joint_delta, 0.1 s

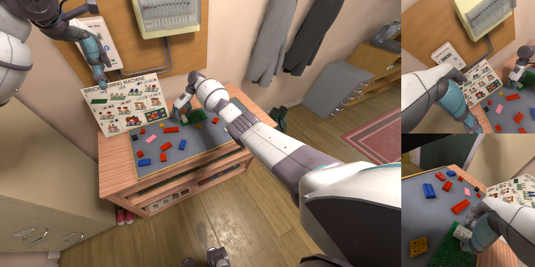R joints 68 13 -28 44 66 -89 -88, 832 -143 826, 0 0 -100, -11 99 0, 43, tips 22 26 153, 34 89 155, 9 90 154. L joints 87 39 -49 115 52 -105 55, 688 128 1250, 0 0 -100, -100 0 0, 119, tips 22 14 152, 30 -130 154, 6 -130 154. Torso joints 528. Camera 149 -26 1497, 59 -21 -78, -33 -94 0

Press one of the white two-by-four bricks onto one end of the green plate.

R493500503502497512509498t500500500i500498500m500498500 L499500500499500501499500
